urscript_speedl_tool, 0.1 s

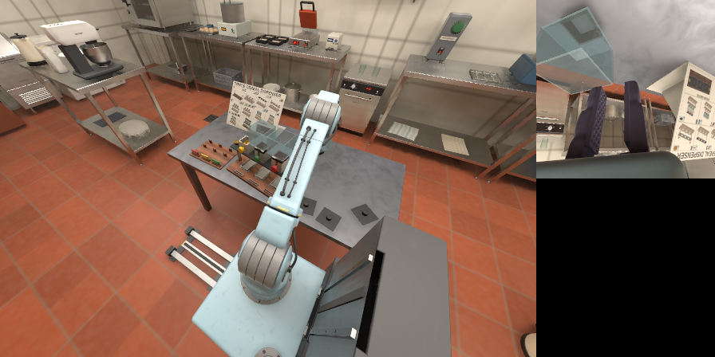R 247 572 815, -7 95 32, -97 1 -25, 20. Base. Camera 778, 0 76 65, 100 0 0

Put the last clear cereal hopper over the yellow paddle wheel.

speedl(in_tool([0.034, -0.117, 0.093, -0.13, -0.10, -0.33]), a=5)
rq_move(184)
set_base([0.000, 0.000, 0.00])
